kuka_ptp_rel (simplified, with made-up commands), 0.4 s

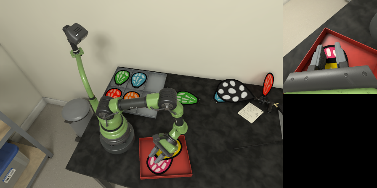R joints 37 66 103 -64 76 -31, 98 -211 69, -83 -14 -55, -17 99 0, 26. Camera -48 -457 868, 27 58 -77, 87 -50 -7

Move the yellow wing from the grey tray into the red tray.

PTP_REL {A1 1.07, A2 6.50, A3 -4.96, A4 -0.52, A5 -1.33, A6 1.69}
GRIP(19.7)
